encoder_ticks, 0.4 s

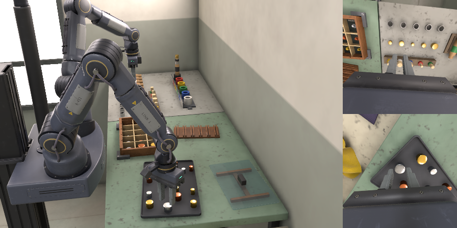R joints 9 30 -9 116 -29 31 -37, 388 -306 52, 0 0 -100, -71 71 0, 32. L joints 43 11 0 97 -17 58 -36, 323 517 186, 0 0 -100, 0 100 0, 14. Torso joints 577. Base. Camera 291 -1314 840, 11 90 -43, 99 -13 -3
2155,2391,1946,3373,1713,2401,1626,32,2542,2177,2044,3155,1856,2711,1634,14,577,0,0,2048

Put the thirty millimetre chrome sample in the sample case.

2156,2398,1944,3372,1711,2395,1627,40,2542,2177,2044,3154,1855,2711,1634,14,577,0,0,2048
